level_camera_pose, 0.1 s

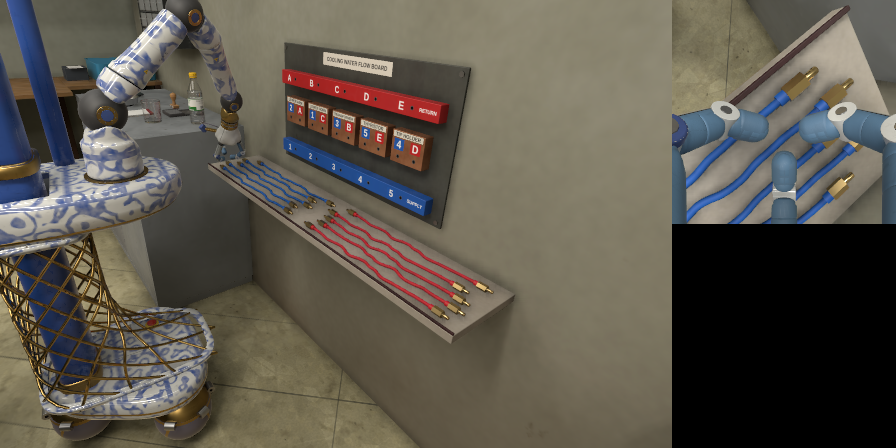R -400 495 1477, -23 91 35, 45 -21 86, 24, tips 0 -20 133, 17 10 132, -17 10 132. Base. Camera 1314, 2 46 89, 100 -4 0
R400624619477591535545479586024t500500500i500500500m500500500 B500500500

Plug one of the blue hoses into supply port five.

R397629623478593530542481589024
